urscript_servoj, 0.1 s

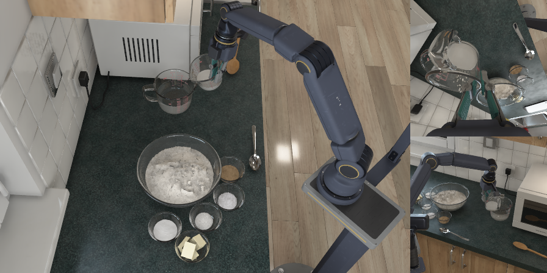R joints -18 31 -24 78 24 76 74, 583 61 206, 0 19 -98, -99 -10 -2, 8. Camera -53 741 1182, 41 -42 -81, -68 -74 4
servoj([-0.3179, 0.5327, -0.4275, 1.3607, 0.4142, 1.3203, 1.2991])
rq_move(235)

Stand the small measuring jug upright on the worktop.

servoj([-0.2868, 0.4915, -0.3879, 1.4214, 0.4152, 1.3543, 1.1455])
rq_move(255)
